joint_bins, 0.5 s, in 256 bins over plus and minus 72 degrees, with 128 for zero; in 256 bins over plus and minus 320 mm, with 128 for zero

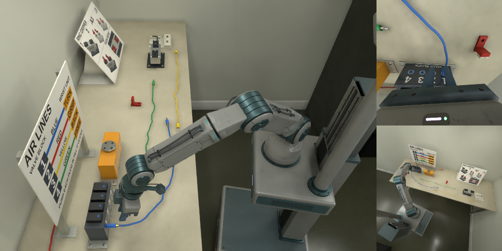R joints -50 46 -21 73 15 45 6, 613 418 87, 30 14 -94, -39 92 1, 24. Torso joints 480. Base. Camera 361 852 976, 8 -70 -71, -99 -15 4

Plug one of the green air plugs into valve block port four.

159 110 160 159 131 115 56 55 128 128 128 128
